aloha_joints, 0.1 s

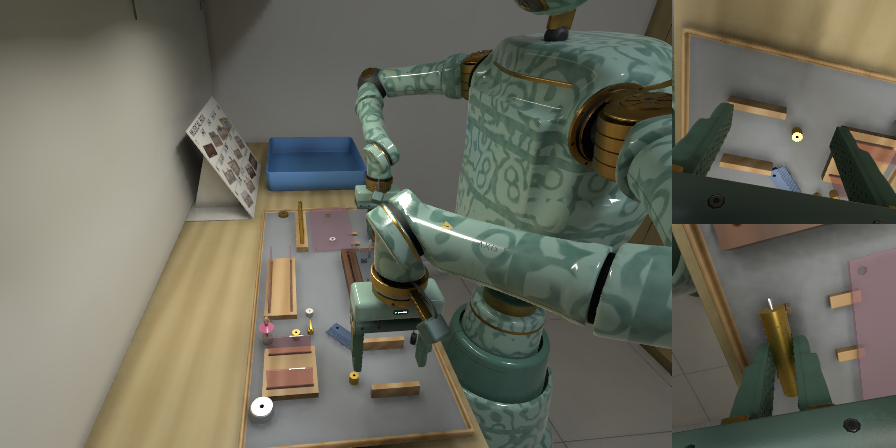R joints 85 49 -116 131 83 -82 24, 307 -192 37, 0 1 -100, 100 -1 0, 17. L joints 82 70 -88 119 111 -100 -10, 398 326 135, -1 0 -100, 100 -1 -1, 80. Torso joints 340. Base. Camera 528 703 570, -11 -86 -49, -99 11 3
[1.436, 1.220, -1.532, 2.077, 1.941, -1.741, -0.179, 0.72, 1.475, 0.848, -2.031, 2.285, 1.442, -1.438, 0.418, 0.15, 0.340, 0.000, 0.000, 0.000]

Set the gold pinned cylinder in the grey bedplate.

[1.436, 1.220, -1.532, 2.077, 1.941, -1.740, -0.179, 0.72, 1.576, 0.871, -2.008, 2.359, 1.568, -1.498, 0.444, 0.07, 0.340, 0.000, 0.000, 0.000]
